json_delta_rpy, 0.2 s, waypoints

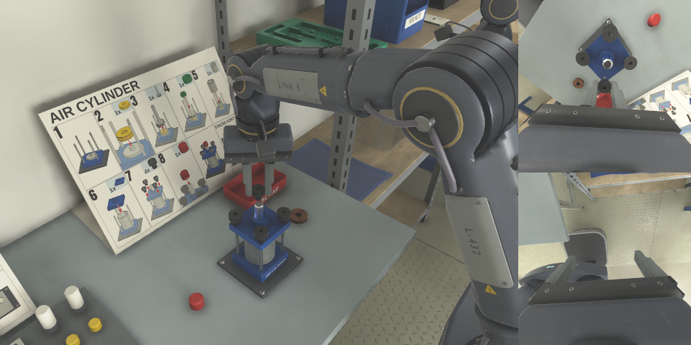R 329 -235 206, 0 0 -100, 0 -100 0, 110. L 531 164 156, 0 1 -100, 71 71 0, 23. Base. Camera 141 588 650, 53 -58 -62, -74 -67 -1

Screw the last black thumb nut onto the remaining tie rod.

{"right": {"position": {"x": 0.2, "y": 0.0, "z": 0.0}}, "left": {"position": {"x": -0.3, "y": 0.1, "z": -2.0}, "rotation": {"roll": 0.0, "pitch": -0.1, "yaw": -0.2}, "grip": 0.00}, "base": {"forward": -0.1, "left": 0.0, "turn_left": 0.0}}
